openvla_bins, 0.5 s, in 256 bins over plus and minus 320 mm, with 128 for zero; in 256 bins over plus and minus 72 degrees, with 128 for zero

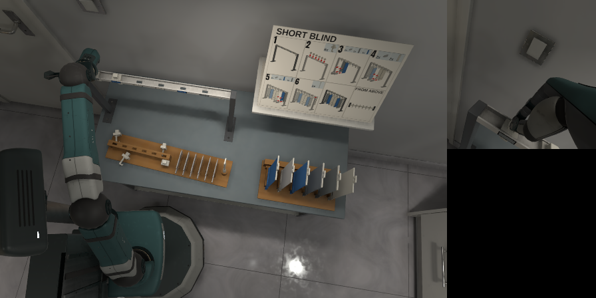R -448 -268 1040, -26 18 95, 17 -96 23, 0, tips 16 42 124, 17 51 126, 6 44 68. Base. Camera 1316, 1 -27 -96

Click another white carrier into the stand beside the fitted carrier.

128 126 121 128 128 128 0 128 128 128 128 128 128 128 128 126 128 128 128
